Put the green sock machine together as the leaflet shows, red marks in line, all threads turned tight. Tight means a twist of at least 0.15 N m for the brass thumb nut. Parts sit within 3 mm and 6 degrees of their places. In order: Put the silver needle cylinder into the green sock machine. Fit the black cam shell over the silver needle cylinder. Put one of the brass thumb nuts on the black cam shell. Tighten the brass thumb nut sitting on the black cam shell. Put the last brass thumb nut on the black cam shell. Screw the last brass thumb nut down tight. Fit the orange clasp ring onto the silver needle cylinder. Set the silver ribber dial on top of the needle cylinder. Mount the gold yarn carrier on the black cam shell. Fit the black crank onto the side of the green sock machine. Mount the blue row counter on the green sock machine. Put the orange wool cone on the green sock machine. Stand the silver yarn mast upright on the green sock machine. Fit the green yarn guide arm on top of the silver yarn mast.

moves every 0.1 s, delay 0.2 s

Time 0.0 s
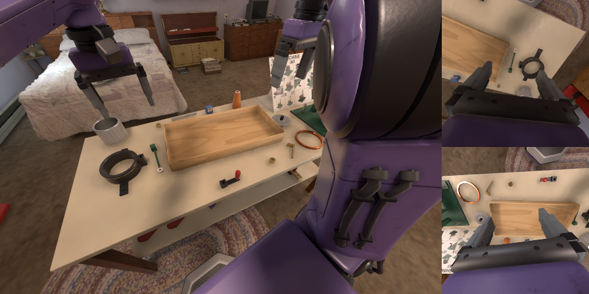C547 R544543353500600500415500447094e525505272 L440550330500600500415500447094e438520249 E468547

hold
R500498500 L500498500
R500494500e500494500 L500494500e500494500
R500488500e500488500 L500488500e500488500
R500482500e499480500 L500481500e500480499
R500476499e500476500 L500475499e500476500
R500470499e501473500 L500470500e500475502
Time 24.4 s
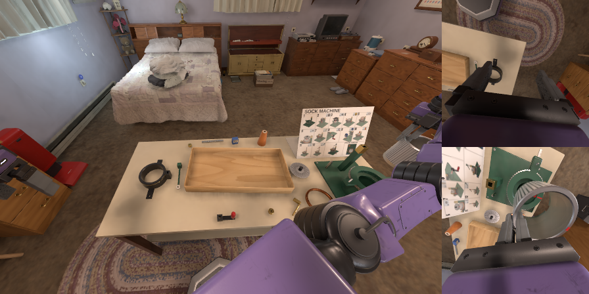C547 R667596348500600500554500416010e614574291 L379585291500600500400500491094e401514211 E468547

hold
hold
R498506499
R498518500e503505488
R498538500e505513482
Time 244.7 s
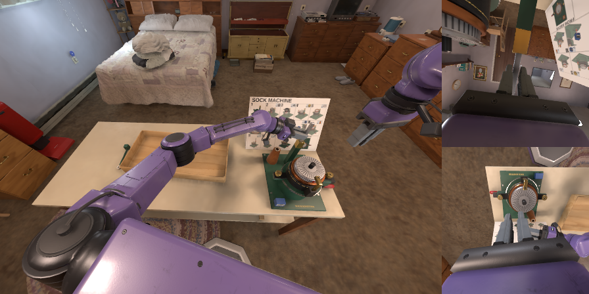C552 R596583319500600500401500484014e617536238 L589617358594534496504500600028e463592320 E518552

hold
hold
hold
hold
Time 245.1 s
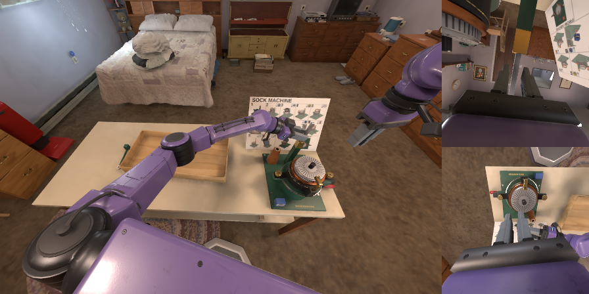C552 R596583319500600500401500484014e617536238 L589617358594534496504500600028e463592320 E518552

hold
hold
hold
L493498500e491502502
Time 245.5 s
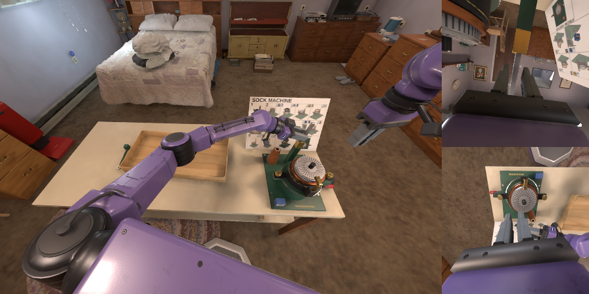C552 R596583319500600500401500484014e617536238 L589617358594534496504500600028e463592320 E518552

L484495500e481501506
L470490502e465498510
L459487503500499501500e454493512
L446491509500495503500
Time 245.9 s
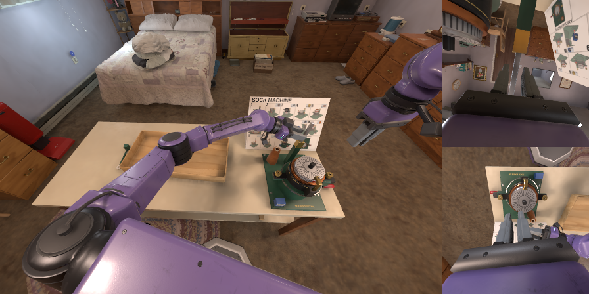C552 R596583319499600500401499484014e617536238 L586616358594534496504500600028e461592320 E518552

L437498515499492505516
L429507522498488508500
L425512525497485510500e437471501
L422515527496484511500e440469496
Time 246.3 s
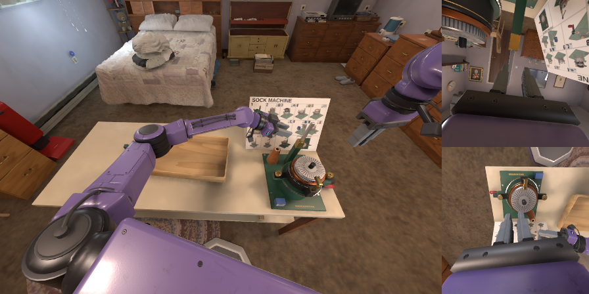C552 R596583319499600500401500484014e617536238 L568614361593537502497501600043e443588325 E518552

L420516526495483510500e443471491
L419516525495483510500e446472487
L418515523495483510500
L418515522495484510500
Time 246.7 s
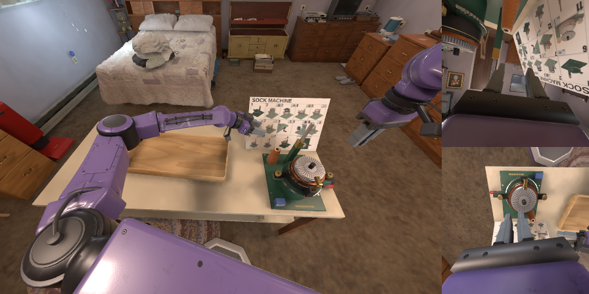C552 R596583319499600500401500484014e617537238 L541619370586548518478504597044e423579324 E518552

L418515521495484510500
L417515519494484510500e458489476
L417515517494483509500e459492473
L416515516494483509500e462497472
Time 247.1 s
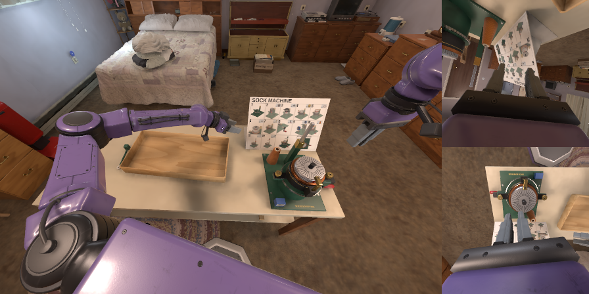C552 R596583319499600500401500484014e617536238 L513624377575559530459505591044e406570318 E518552

L416514514494483509500e464500471
L416514512493483508500
L415514511493483508500
L415515509493483508500
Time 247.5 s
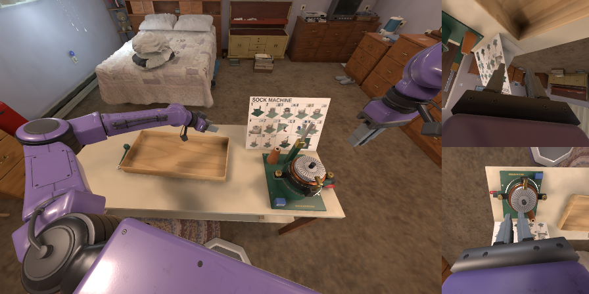C552 R596583319500600500401500484014e617536238 L485629382562568539442507581044e392569308 E518552

L415514508493484508500
L415514506493484507500
L414514504492483507500
L414514502492483507500
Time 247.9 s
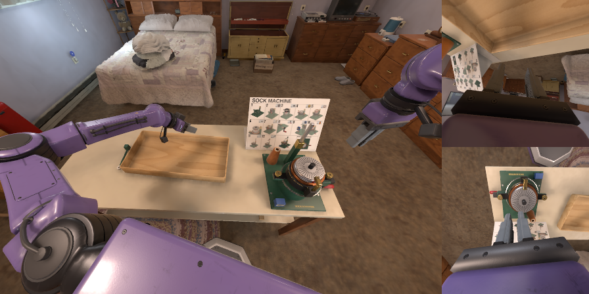C552 R597584319499600500401500484014e617537238 L457634385547576544427507567044e382570298 E518552

L415514500492483507500
L415514499492483506500
L416514497491483506500
L416513496491482506500
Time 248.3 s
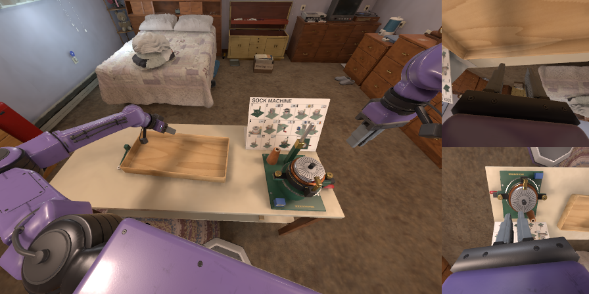C552 R597584319500600500401500484014e617537238 L428639386533583545414506551044e376572288 E518552

L416514494491482506500
L416514492491482505500
L416514490491483505500
L416513488491482505500
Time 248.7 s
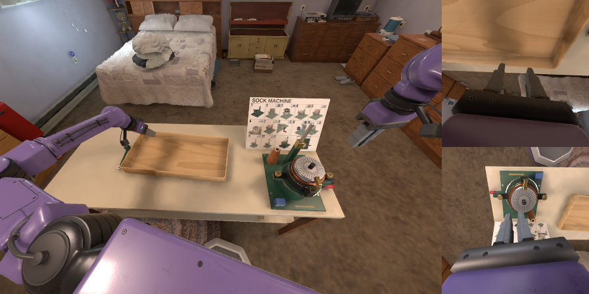C552 R597584319500600500401500484014e617537238 L399644384518589541405505532044e373574282 E518552

L418513487490482505500
L424512487491483504500
L434511488492485503500
L450508491494489503500
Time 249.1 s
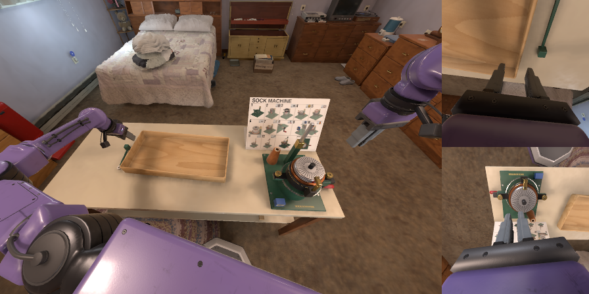C552 R597584319500600500401500484014e617537238 L370649380506594533401503511044e373574281 E518552

L467506494496492502500
L483502497
L493501499499498501500
hold
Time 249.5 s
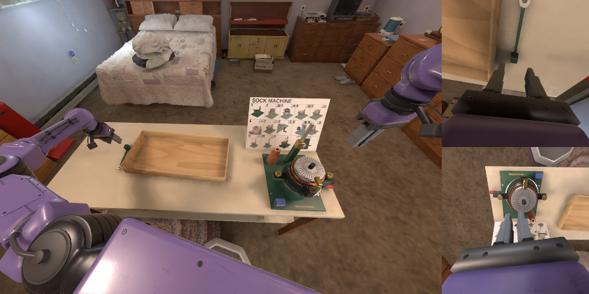C552 R597584319500600500401500484014e617537237 L354652377500596527400501498044e374574284 E518552

hold
hold
B504500500
B513500500
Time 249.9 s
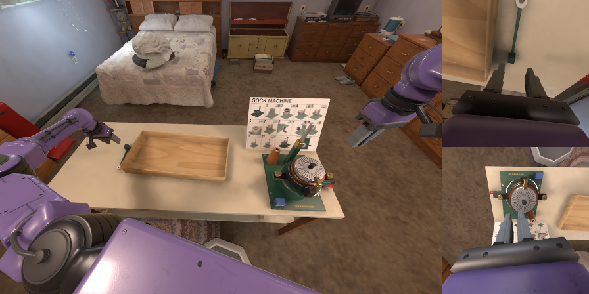C552 R597584319500600500401500484014e617536238 L353652377499597526400500497044e375574285 E518552

B522500500
B522500500
hold
hold
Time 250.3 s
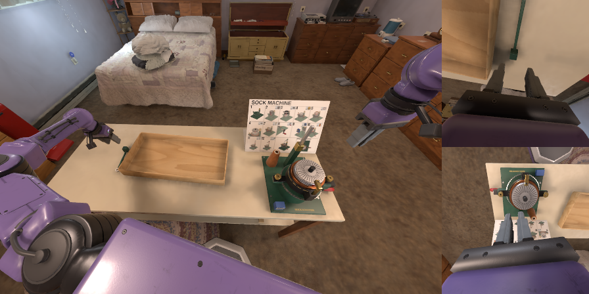C552 R597583319500600501401500484014e617537237 L353651377499596526400500497044e375574285 E518552

hold
hold
hold
hold
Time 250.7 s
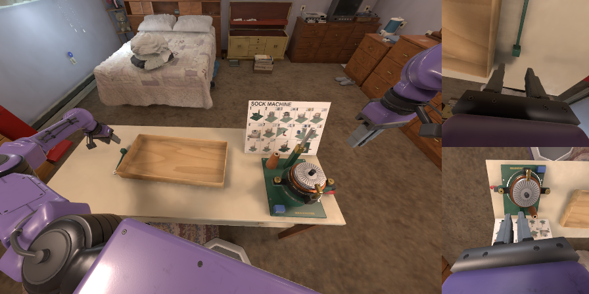C552 R597583319500600501401500484014e618537239 L353651377499596526400500497044e375574286 E518552

hold
hold
hold
L500505498
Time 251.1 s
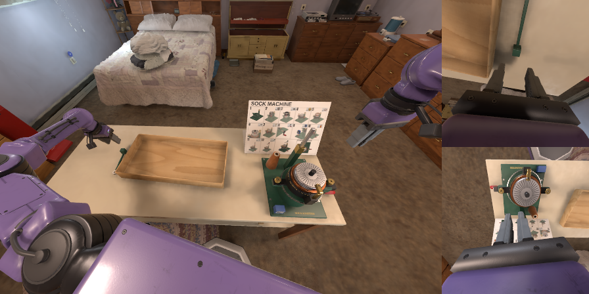C552 R596584319499600500401499484014e617536237 L353652377499597526400500497044e374574284 E518552

L500512500
L500521500
L500525500
L500523498
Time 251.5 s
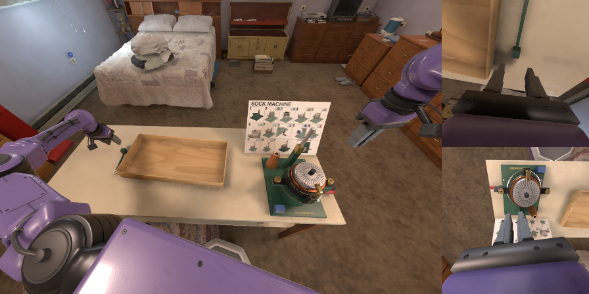C552 R596584319500600500401500484014e617536238 L353654377499597526400500497044e375574286 E518552

L500517498
L500509499
hold
hold
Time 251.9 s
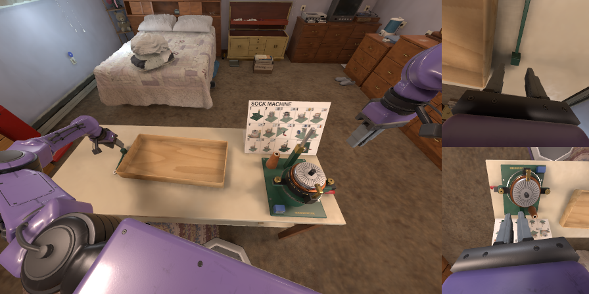C552 R597584319500600500401500484014e617537238 L353661377499597526400500497044e377574289 E518552

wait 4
L501504501
L501509502
L501518503
L500525504
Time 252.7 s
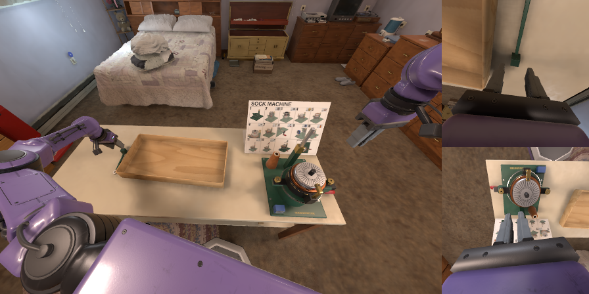C552 R597584319500600500401500484014e617536238 L353662377499597526400500497044e377574289 E518552

L500528504500501500500
L500526503
L500519502
L500512501500500500500
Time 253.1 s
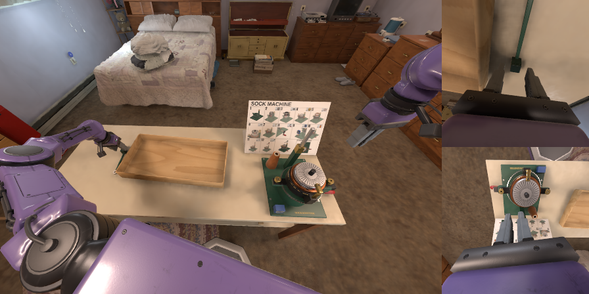C552 R596584319500600500401500484014e617536238 L353670378499597526400500497044e380576295 E518552

hold
hold
L500500500
L500500500500500500460
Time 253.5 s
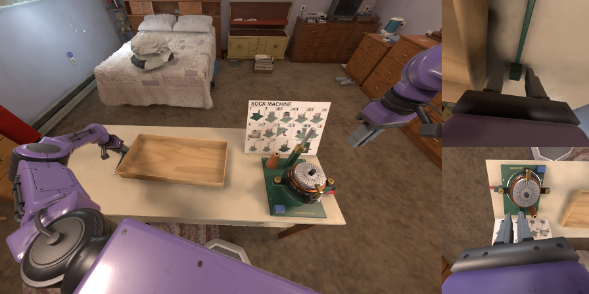C552 R597584319500600500401500484014e617536238 L353675378500597526400500498044e383579298 E518552

L500500500500500500460
L500500500500500500465
hold
hold
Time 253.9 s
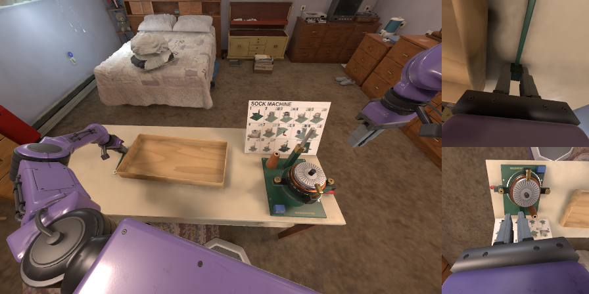C552 R597584319500600500401500484014e617536238 L353675378500597526400500498022e383579298 E518552

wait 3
L500493500
L501483500
L505464500
L511449499499499499500
L524440498499498499500
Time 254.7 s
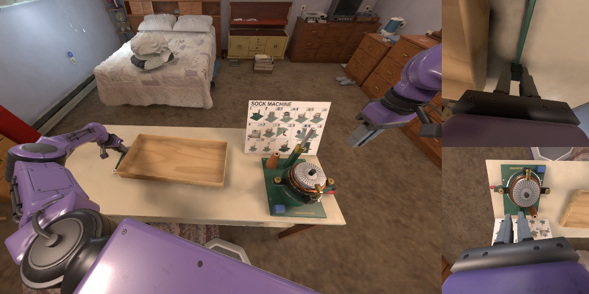C552 R597584319500600500401500484014e617536237 L353672378499597526400500498022e382578297 E518552

L536441497498497499500
L551449498498496499500
L562457498497495499500
L569464498496495499500
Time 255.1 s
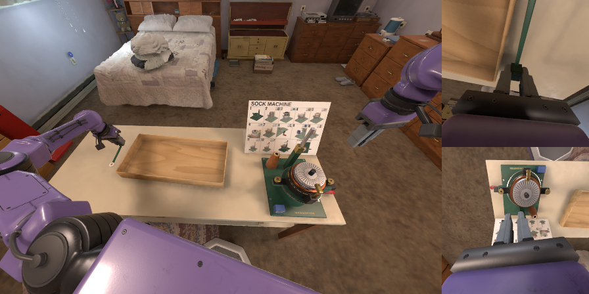C552 R597584319500600500401500484014e617537238 L362653378500597525400501495022e376573287 E518552

L573467498496495499500
L574468498497495499500
L574468499497494499500
L574468499497494499500
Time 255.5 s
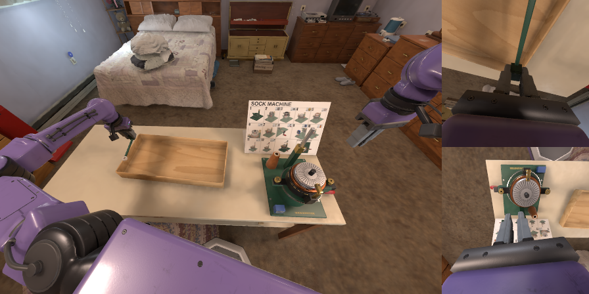C552 R597584319500600500401500484014e617536238 L384640377499598521401502489022e374573283 E518552

L574467499497494500500e513485525
L574468499498495500500
L574468500498495500500
L574468501499494500500
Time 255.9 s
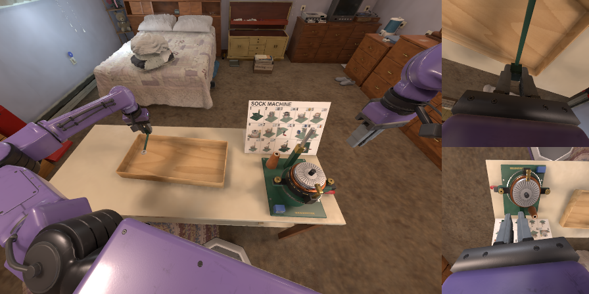C552 R597584319500600500401500484014e617536238 L409629377498598519402501482022e377568289 E518552

L573467502499494501500
L572468502500494501500
L572468503500494501500
L572467504500494501500e545471530
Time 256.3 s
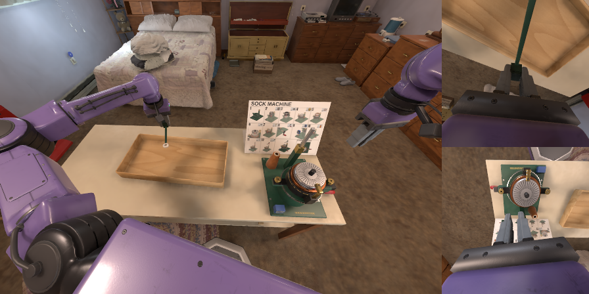C552 R597584319500600500401500484014e617536238 L434618378496598517403500475022e385561300 E518552

L572467505501494501500e550473529
L572467505502494501500e553475525
L572468506502494501500e559475522
L572468506502495501500e562477518
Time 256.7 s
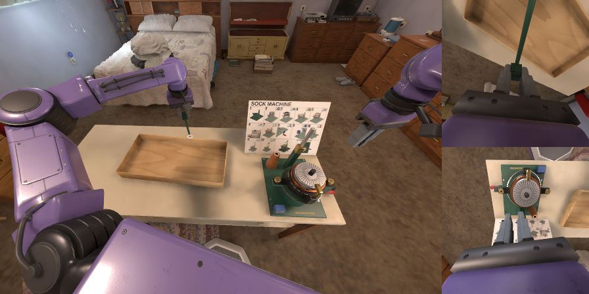C552 R596584319500600500401500484014e617537238 L459607379493598517405498468022e400551311 E518552

L572467507503495500500e566479514
L572468508504495500500e568483509
L571468508504494500500e571488505
L565470508504495500500e569493502
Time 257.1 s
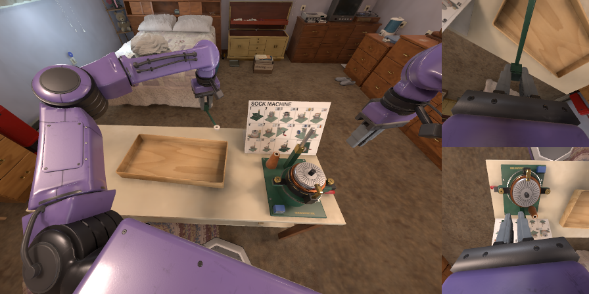C552 R596584319500600500401500484014e617536238 L484596381490598519408498462022e421542317 E518552

L557474507503496500500e563498498
L542481506503497500500e549501496
L528487504
L514494503
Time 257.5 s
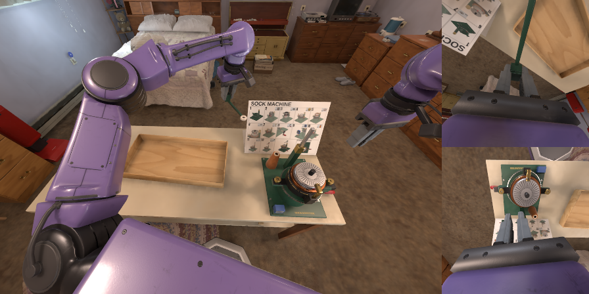C552 R596584319500600500401500484014e617537238 L505587384488597522410499456022e445539319 E518552

hold
hold
hold
hold
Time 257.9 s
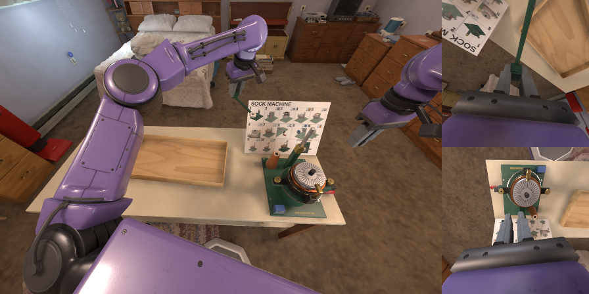C552 R596584319500600500401500484014e617536238 L511584385488597523411500455022e455540318 E518552

B500500499
B499500492
B498500479
R501500499 L501499499 B497500462
B496500448
